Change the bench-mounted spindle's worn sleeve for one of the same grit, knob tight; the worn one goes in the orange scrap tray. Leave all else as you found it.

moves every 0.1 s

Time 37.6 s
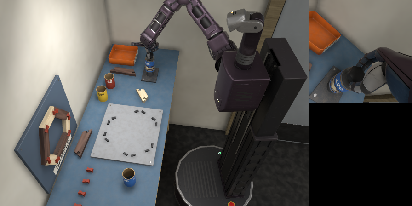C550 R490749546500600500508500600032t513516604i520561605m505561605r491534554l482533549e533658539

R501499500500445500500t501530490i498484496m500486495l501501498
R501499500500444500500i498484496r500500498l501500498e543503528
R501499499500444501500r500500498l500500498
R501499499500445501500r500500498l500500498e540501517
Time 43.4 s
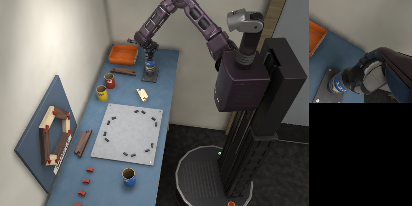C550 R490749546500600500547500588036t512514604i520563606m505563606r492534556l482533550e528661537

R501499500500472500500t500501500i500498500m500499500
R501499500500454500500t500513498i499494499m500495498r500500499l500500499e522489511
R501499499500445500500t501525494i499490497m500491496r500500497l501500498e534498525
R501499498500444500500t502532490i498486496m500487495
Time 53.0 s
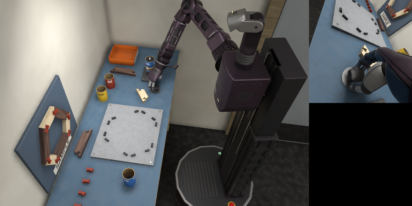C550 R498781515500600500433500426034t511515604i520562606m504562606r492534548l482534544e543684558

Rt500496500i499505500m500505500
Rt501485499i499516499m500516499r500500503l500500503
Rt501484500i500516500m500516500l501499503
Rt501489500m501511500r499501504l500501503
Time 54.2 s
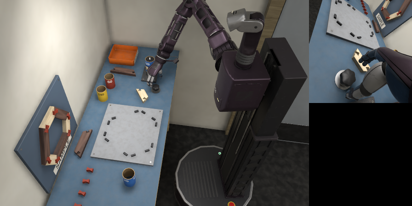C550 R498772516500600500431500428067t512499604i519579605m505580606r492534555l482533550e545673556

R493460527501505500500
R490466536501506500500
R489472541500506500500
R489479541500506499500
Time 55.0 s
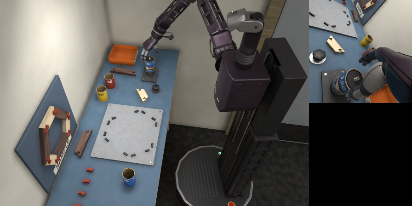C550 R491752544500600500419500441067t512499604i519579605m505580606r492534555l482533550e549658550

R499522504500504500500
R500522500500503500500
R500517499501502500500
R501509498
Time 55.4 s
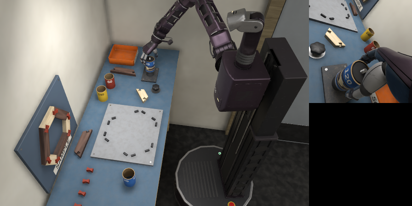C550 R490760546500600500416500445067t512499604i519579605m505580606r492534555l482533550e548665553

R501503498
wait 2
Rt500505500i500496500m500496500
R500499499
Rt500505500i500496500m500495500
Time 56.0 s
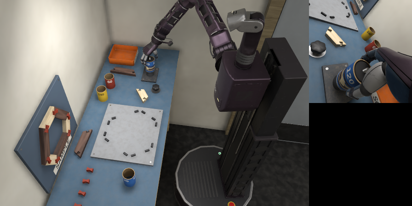C550 R490762546500600500416500446061t513503604i519576605m505577606r492534555l482533550e548666554

Rt500505500i500496500m500495500
Rt500505500i500496500m500495500
Rt500505500i500496500m500495500
Rt500504500i500496500m500495500
Rt500504500i500496500m500499500
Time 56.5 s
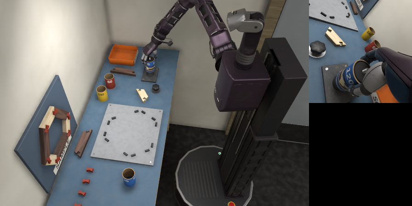C550 R490762546500600500416500446049t513509605i520571605m505571606r492534555l482533550e548666554

Ri500499500m500498499
Rt501513499i500495500m500493499r500500498l500500499
Rt501521496i500491499m500489497l501500498
Rt501522496i499489499m500488497r500500498
R500495499t501523496i499487499m499486497r500500498l501500498
R500486499r500500498l500500498
R501474499r500500498
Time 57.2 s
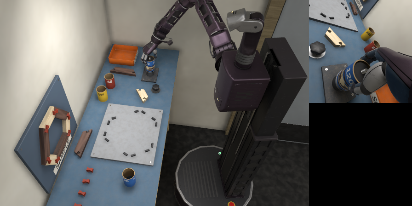C550 R490761546501600500416501446045t513511605i520569606m505569605r492534552l483533547e548664553

R501462499t501523495m500487497r500500498l500500498
R501453499500502500500
R500448499500506500500r500500498l500501498
R499444500500511500500e516466476
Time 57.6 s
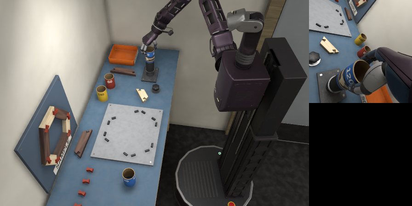C550 R490742546500600500414500449045t513511605i520569606m505569605r492534550l482533545e552650544

R497444502500515500500e520470478
R492453508500517500500r500501498l500501499e513478481
R486463513500518500500e503486484
R479476518500519500500e493495490
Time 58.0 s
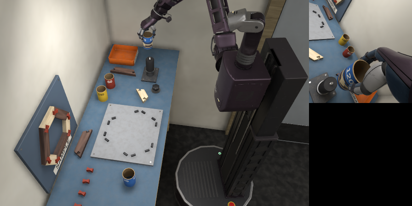C550 R486721550500600500404500472045t513511604i520569606m505569605r492535548l482535543e557639535

R474488523500519500500e484504498
R469500528500518500500r499501499e476513505
R466511532500518500500e470521510
R464519534500519500500e467528512
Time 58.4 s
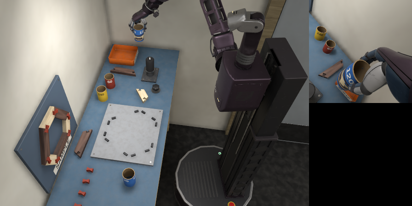C550 R475719560501600500400501496045t513511604i520569606m505569605r492535547l482535543e547644536

R464521533500519501500e465531508
R467521530501519501500e463531501
R472519526501519501500
R478514521501519501500
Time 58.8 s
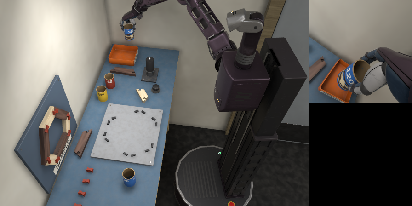C550 R459729575501600499404501527045t513511604i520569606m505569605r491536547l482535543e532656537

R485510515501519501500
R491506508501514501500
R497502502501507501500
hold
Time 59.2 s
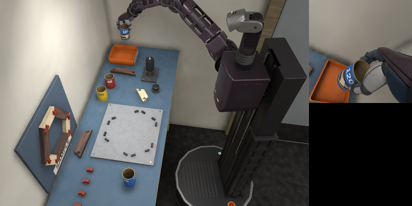C550 R454732580500600500411500545045t513511604i520569606m505569605r491536547l482535543e524661532

hold
hold
hold
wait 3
R501501499
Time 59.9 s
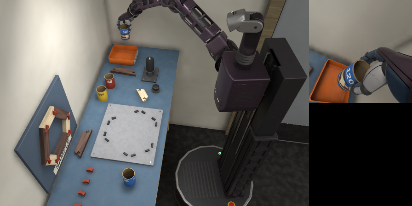C550 R454732580500600500411500546045t513511604i520569606m505569605r491536547l482535543e524661532

R501506499e500508501
R501514499e500516501
R501521499e500522501
R501525499t500523495r500501500e499525502
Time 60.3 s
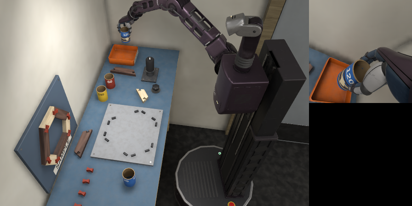C550 R454738580500600500411500546045t513511604i520569606m505569605r491536547l482535543e524667532

R501524499e500524502
R501520498e500522502
R502519498e500522501
R502520499e500523501
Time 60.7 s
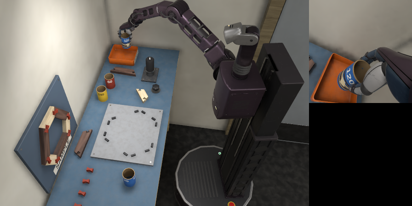C550 R454748580500600500411500546045t512511604i520569606m505569605r491536547l482535543e524676533

R501520499e500524501
R501521499e500524501
R501519499e500523501
R501513499e500519500
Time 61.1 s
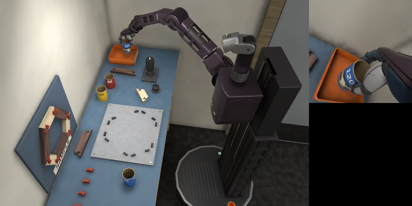C550 R454758580500600500411500546045t512511604i520569606m505569605r491536547l482535543e524686533

hold
hold
hold
hold
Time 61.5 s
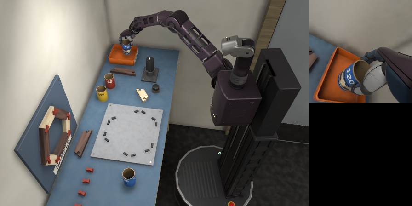C550 R454759580500600500411500546045t512511604i520569606m505569605r491536547l482535543e524688532

hold
R500507499t503523495i498488498
R500515498
R500522498
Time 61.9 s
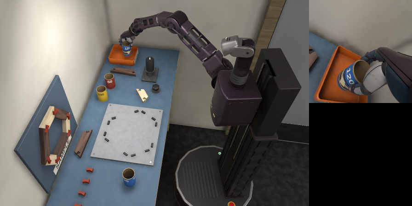C550 R454762580500600500411500546045t513511604i519569605m505569605r491536547l482535543e523690533

R500526498m501488498
R500523498
R500518499
R501512499500500500500
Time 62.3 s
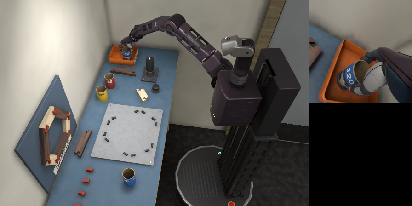C550 R454772579500600500411500546045t513511604i519569605m506569606r491536547l482535543e521695535

R501507499
hold
hold
R500499499
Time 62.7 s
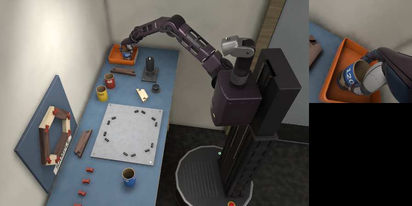C550 R454774579500600500411500546045t513511604i519569605m506569606r491536547l482535543e521696535

hold
R501500499
hold
Rt500521496i499490499m500489498
Rt500510499i500495500m500495499
R501501499t500499500i500501500m500501500
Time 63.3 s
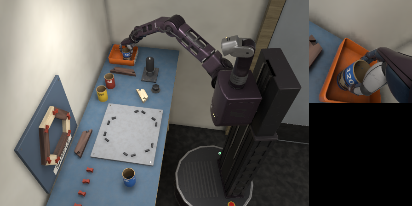C550 R454774579500600500411500546046t513511604i520569605m506569606r491536547l482535543e521696535

R501502499t500497500i500503500m500502500
Rt500496500i499504500m500504500
Rt500488500i500511500m500511500r500500501l500499502
Ri500509500r500498505l500499503
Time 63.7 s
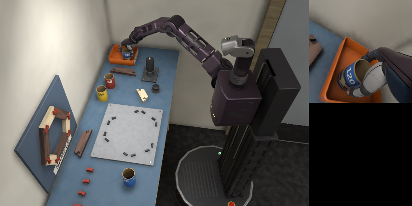C550 R454774579500600500411500546064t513502605i519578606m506578606r491536548l482534544e521696535

Rt500494500i501504500m499505500r500499503l501498503
R501498499r500499505l501499504
R501492499500498500500r500499504
R501483499500495500500r500499504
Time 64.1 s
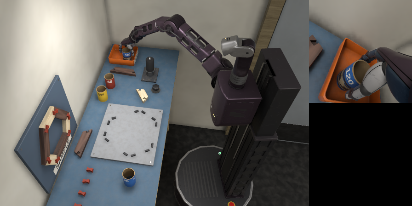C550 R454772579500600500410500544069t513498605i520580606m505580606r492534554l482533548e521696535

R501473497500493500500r500500502l500500502
R502466493500490500500r500500501
R502466482500487500500
R503470470500486500500
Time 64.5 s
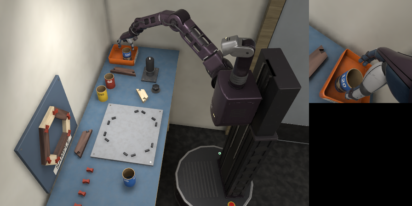C550 R454759574500600500404500529069t513498605i520580606m505580606r492534555l482533550e526689535

R504476458500484500500
R505482449500483500500e517477495
R505487445500482500500e516480496
R505489444500481500500e515485498
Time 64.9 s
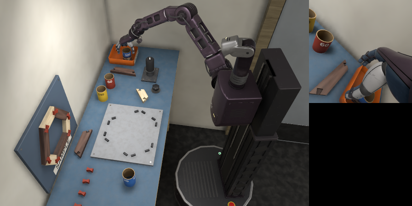C550 R456752553500600501400500504069t513498605i520580606m505580606r492534555l482533550e533678532

R505490443499481499500e513489499
R505490443499481499500e510491499
R505490444500481500500e507492497
R505490444500482500500e505494497
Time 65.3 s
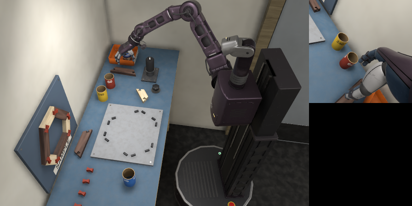C550 R458748529500600501403500475069t513498605i520580606m505580606r492534555l482533550e538673531

R505490443499483500500e503497499
R505490443499484500500e501499500
R505491449499486499500e499501499
R504492454499487499500e497502499
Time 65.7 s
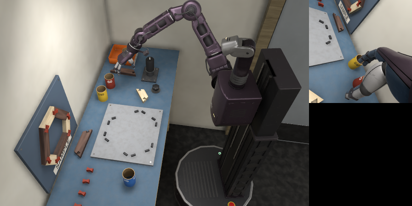C550 R460744506500600501411501454069t513498605i520580606m505580606r492534555l482533550e538671529

R503494464499490500500e496503500
R502495475499493500500e497503501
R502497486499496500500e498502502
R501499495500498500500
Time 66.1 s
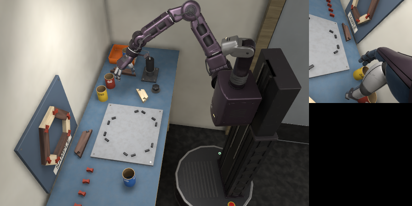C550 R460742497500600500416500446069t513498605i520580606m505580606r492534555l482533550e537672528

hold
R501500499
hold
B500504505
B501513517
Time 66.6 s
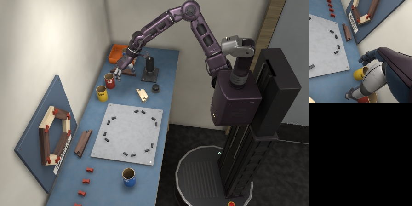C550 R460742496500600500416500445069t513498605i520580606m505580606r492534555l482533550e536672528

B501525532
B501536546
R500499495 B500544557
B500550565
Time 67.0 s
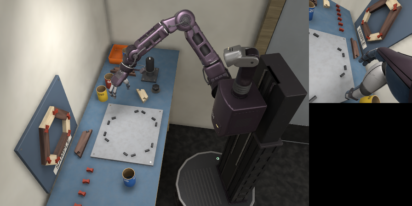C550 R456742463500600500424501435069t513498605i520580606m505580606r492534555l482533550e527671504

B500554570
B500555571
B500553569
B500548563
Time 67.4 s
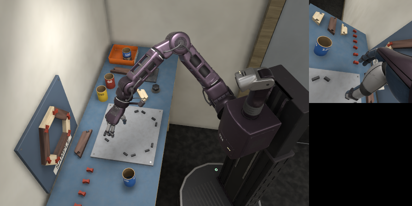C550 R458742410500600501439501420069t513498605i520580606m505580606r492534555l482533550e520672466

B500540553
B500531541
B500520527
B500509512
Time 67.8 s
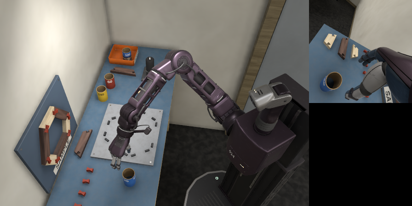C550 R466742378500600501450501413069t513498605i520580606m505580606r492534555l482533550e519672442

hold
hold
hold
hold
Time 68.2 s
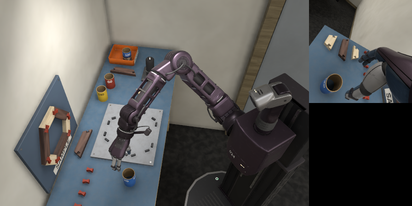C550 R465742379500600500451500413069t513498605i520580606m505580606r492534555l482533550e519672442

hold
hold
hold
R502506500
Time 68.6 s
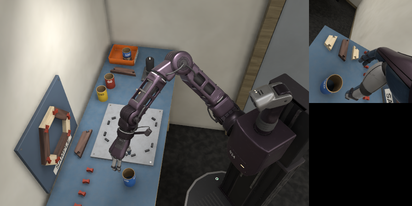C550 R466742378500600501451501413069t513498605i520580606m505580606r492534555l482533550e519672441

R504514499
R505523499
R505529500
R506530500
